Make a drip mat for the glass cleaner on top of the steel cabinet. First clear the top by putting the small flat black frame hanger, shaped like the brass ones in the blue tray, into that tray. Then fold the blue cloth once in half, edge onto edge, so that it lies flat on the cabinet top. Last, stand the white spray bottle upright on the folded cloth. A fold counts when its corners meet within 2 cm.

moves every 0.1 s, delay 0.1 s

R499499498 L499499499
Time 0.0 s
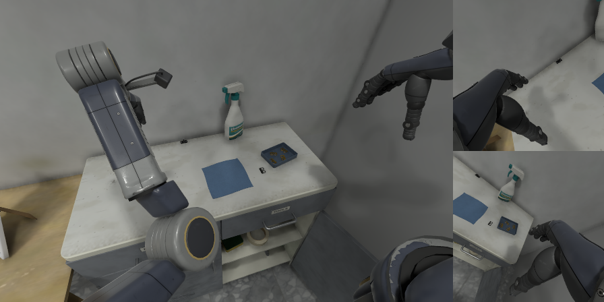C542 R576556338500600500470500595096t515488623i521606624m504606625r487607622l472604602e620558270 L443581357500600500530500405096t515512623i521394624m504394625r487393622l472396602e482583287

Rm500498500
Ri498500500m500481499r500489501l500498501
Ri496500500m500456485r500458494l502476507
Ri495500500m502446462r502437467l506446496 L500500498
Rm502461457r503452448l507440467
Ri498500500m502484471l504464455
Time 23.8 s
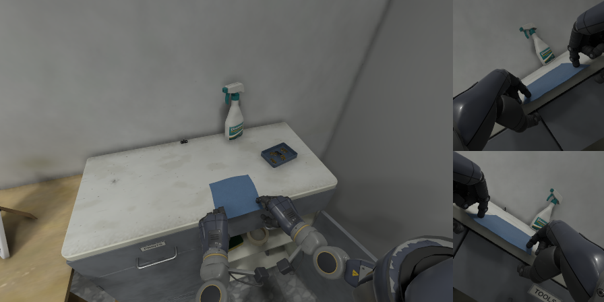C542 R527644341459571557469430565021t515523625i515573626m506543574r490540566l479539560e615594256 L496644331501571570511570429020t516477625i515428626m506457574r490460566l478461560e442637221

Ri501494499 L500502498
R500500500502500501500 L500500498502500501500
Ri500494499 L499500499
L499500500i500503500
hold
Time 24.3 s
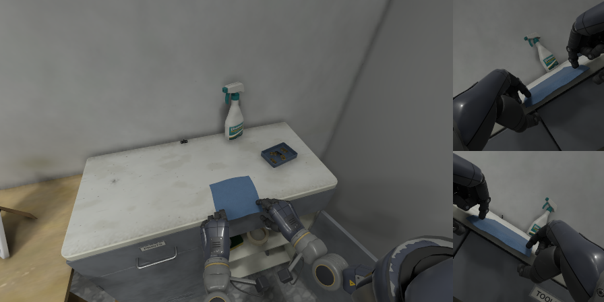C542 R527645340456564563471424557020t515523625i515572625m506543574r490540566l479539560e615594259 L496645331499564577509577436020t516477625i515428626m506457574r490460566l478461560e440637222

Li499503499
R499498502t500506500i500499500 L500499501t500495500i500508499
R497495504i501500500e500501502 L500496503i500507500
R496493505t500505500e500499506 L500494504t499495500
R497494504t500505500i500501500e501497508 L499495504t499495500i500506500
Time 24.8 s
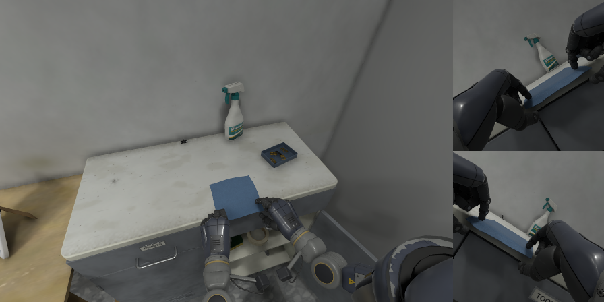C542 R526644341456564563471424558015t515528625i515571625m506543574r490540566l479539560e615594259 L496644332499564577509576436013t516473625i515434626m506457574r490460566l478461560e441637221

R499495502t500505500e502495508 L499496502t500495500i501507500
R500495499t500504500e502494507 L499496499t500495500i501506500
R500495497t500505500e502493507 L499496497t500495500i501507500
R500496497t500505500e502494507 L500497496t500495500i501507500
R500497497t500505500e502495504 L500497497t500495500i501507500
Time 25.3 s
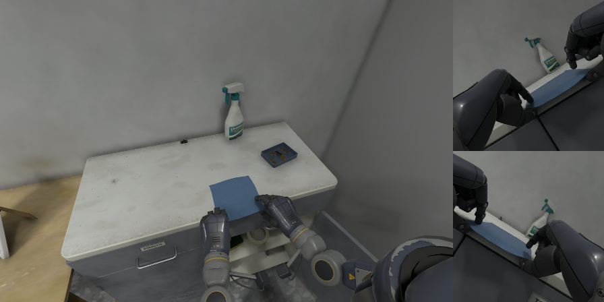C542 R526642342456564563471424558008t515535625i515572625m506543574r490540566l479539560e616591263 L496642332499564577509576436001t515466625i516443626m506457574r490460566l478461560e442637221

R500497497t500505500 L500497497t500495500i501508499
R500496497t500505500 L500497497t500495500i501508498
Rt500505499 L500497497t500494499
R499497498t500506499 L500497497t500492499
R500497497t500505500e500501493 L500497497t500493499i500502499
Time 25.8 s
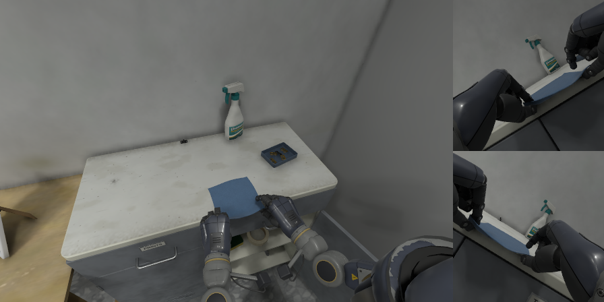C542 R526640341456564563471424558000t515542624i515572625m506543574r490540566l479539560e616589264 L497640331499564577509576436000t515462625i517448626m506457574r490460566l478461560e442637221

Lt500492498i501507498m500500499r500500499l500500499
Lt501489496i502513496m500500497r500500497l500500497
R499499499t500501499i500497500 Lt502487494i503516494l501500497
Rt500501500i500498500 Lm500500497r500500497
Ri500496500 Lt501486495m500500497r500500497l501499498
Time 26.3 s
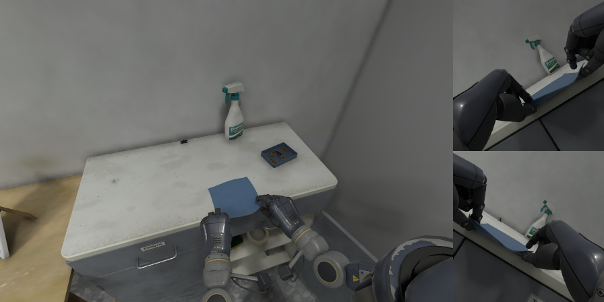C542 R526640340456564563471424558000t516547624i515571625m506543574r490540566l479539560e616590262 L497640331499564577509576436000t515460625i517448626m506457571r490460564l479461557e442637221

Ri500496500 Lm500500497r500500497l501500498
Ri500496500 Lm500500497r500500497l500500498
Ri500496500 Lm500500497r500500497l500500498
Ri500496500 Lm500500497l500500498
Ri500495500 Lm500500497r500499498l500499498
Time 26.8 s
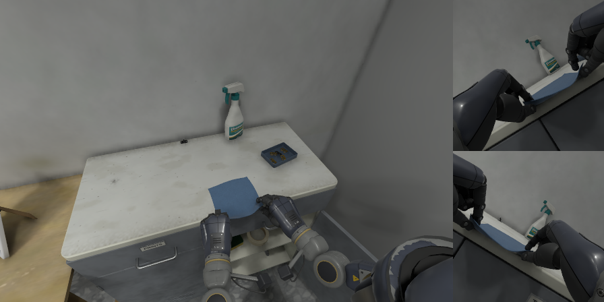C542 R526640340456564563471424558000t515546625i516565625m506544574r490540566l479539560e616590262 L497640331499564577509576436000t514460625i518448626m506457566r491460559l479460554e442637221

Ri500495500 Lm500499498r499499498l500499498
Ri500495500 Lm500499498
Ri500495500 Lr500499499l500499499
Ri501494500 Lm500499499
Ri501493500 Lr500499499l500499499
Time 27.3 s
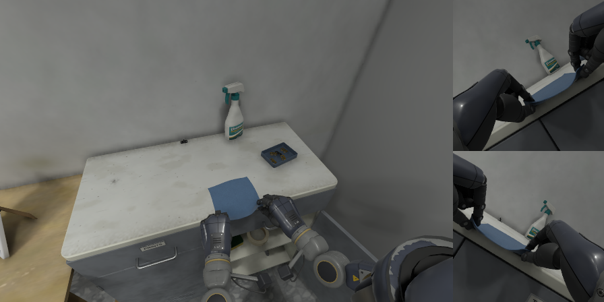C542 R526640340456564563471424558000t515544625i515560626m506544574r490540566l479539560e616590262 L497640331499564577509576436000t513459625i518448626m506456563r490459557l478459551e442637221

Ri501492499 Lr499499499
Ri501491498 Lr499499499
Rt500506498i501494498
Rt500511497i502490497m500500499r500500499l500500499 Lr500499500
Rt500515495i502486495m500500497r500500497l500500497
Rt501517494i503484494l501500497
R498496500499505497500m500500497r500500497e498505496 L498497500498504497500
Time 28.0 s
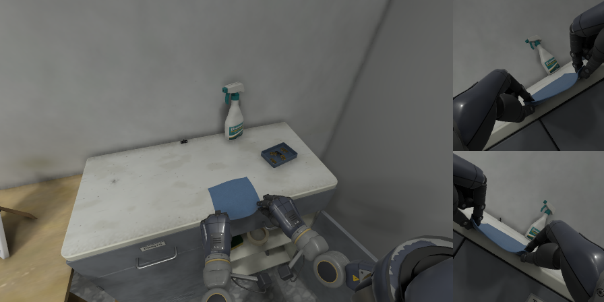C542 R526640340456564563471424558000t515543626i516557627m506544573r490540565l479539558e616590262 L497640331499564577509576436000t512459624i518448626m506455563r490457556l478458551e442637221

R496492502496511494500m500500497r500500497l501501498e496510497 L496494502495511494500
R495490504493513493500m500500497r500500497l501501498e495511503 L494491504493513493500
R495489505490512493500m500500497r500500497l500500498e496508511 L494489505490511494500e502500494
R495488507488509494500m500500497r500500497l500500498 L495489507488509494500
R496490507487507495500m500500497l500500498 L496488508488508495500
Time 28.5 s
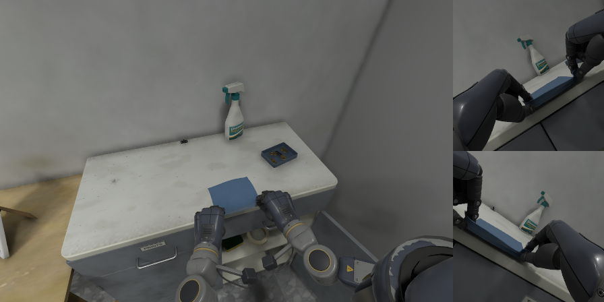C542 R525636343474574562475433570000t516543626i517557627m506544568r490540560l479540554e615593263 L496637333517572568505568427000t512459624i518448626m506455563r490457556l478458551e439637220

R497492507487507496500m500500497r500501498l500501498 L497490507487507496500
R496492507486506497500m500500497 L496491507486505497500
R496492508485504497500m500501498r500501499l500501499 L497491507486505498500
R496492508485503498500r499501499l500501499 L498491507486504499500
R496493508486503499500m500501499 L498493507486503499500
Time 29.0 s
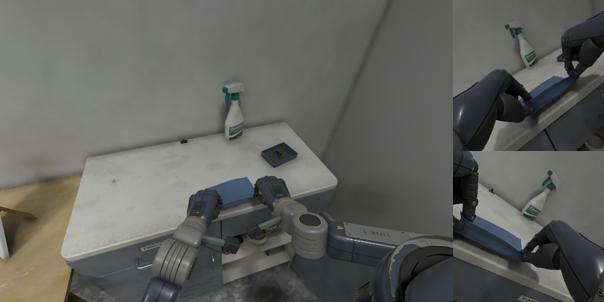C542 R524632347486589543479455587000t516543626i517557627m506544563r490541558l479541552e613587283 L494632337530584545500547412000t512459624i518448626m506455563r490457556l478458551e455637224

R496494509486502499500r500501499 L497494508486502499500
R496495510486500499500r500501499 L496495508486501499500
R496496510486499500500r500502499 L496497509486499500500
R496497511485499500500 L496497510486498500500
R496497511485499500500 L496496510486498500500
